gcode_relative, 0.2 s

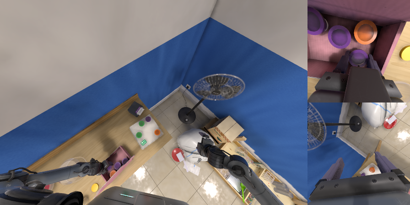R 317 -290 307, 42 0 -91, -91 0 -42, 94. L 12 359 40, -8 -12 -99, -83 56 0, 54. Base. Head 10 66. Camera 219 10 1046, 40 7 -91, 18 -98 0

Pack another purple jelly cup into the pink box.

T2 G91 G1 X-5.6 Y-2.3 Z-3.7 A0.0 B0.0 C0.0 S50.9
